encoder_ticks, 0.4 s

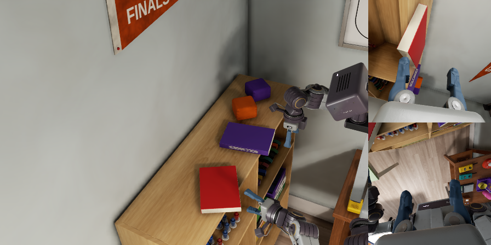R joints 159 -8 30 55 -18 -104 48, 367 -30 198, 0 0 -100, 0 -100 0, 72. L joints 132 79 72 144 41 40 39, 423 221 79, 97 -21 -13, 13 -3 99, 72. Torso joints 684. Base. Camera 70 1048 1189, 45 -63 -63, -86 -51 -10
3859,1961,2391,2677,1848,869,2593,72,3552,2948,2864,3684,2516,2502,2487,72,684,0,0,2048

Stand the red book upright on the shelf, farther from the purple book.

3859,1961,2391,2677,1848,870,2594,72,3357,2996,2747,3679,2028,2578,2060,72,684,0,0,2048
